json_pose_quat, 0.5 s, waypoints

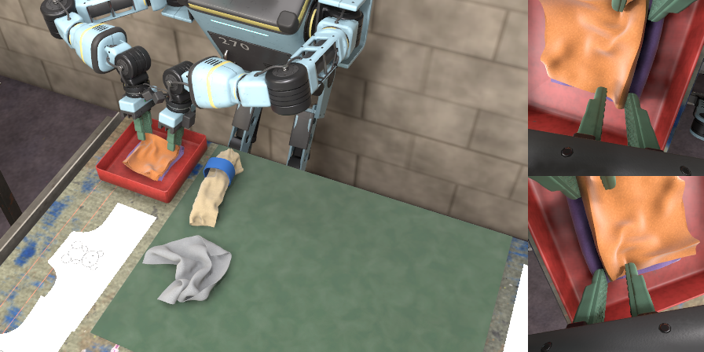R 437 -167 899, 23 13 -96, 97 -2 23, 22. L 436 -72 898, 22 -11 -97, -97 0 -23, 22. Base. Camera 1404 722 2158, -58 -31 -75, -44 90 -3
{"right": {"position": [0.437, -0.167, 0.899], "rotation": [0.036, 0.701, 0.700, 0.130], "gripper": 0.022}, "left": {"position": [0.436, -0.072, 0.898], "rotation": [0.040, -0.696, 0.707, -0.120], "gripper": 0.022}, "base": [0.000, 0.000, 0.000]}

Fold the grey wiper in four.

{"right": {"position": [0.419, -0.167, 0.920], "rotation": [0.001, 0.707, 0.701, 0.093]}, "left": {"position": [0.419, -0.072, 0.919], "rotation": [0.006, -0.701, 0.708, -0.085]}}
